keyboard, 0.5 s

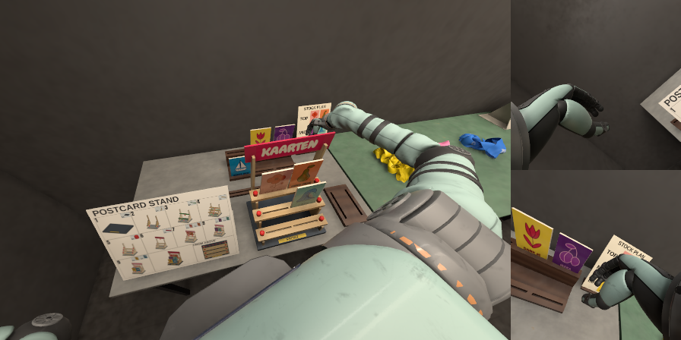R 247 490 605, -25 97 0, 1 0 100, 24, tips 12 21 105, 18 57 106, 4 58 105. L -567 303 64, -12 86 49, 22 50 -84, 20, tips 12 -23 105, 20 -56 106, 5 -56 106. Base. Head -30 50. Camera 739, 1 77 64, 100 -1 0

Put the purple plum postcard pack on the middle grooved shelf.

R> d9 f1 s1 x1 L> d11 r5 s1 x1 B -49 -98 10.9
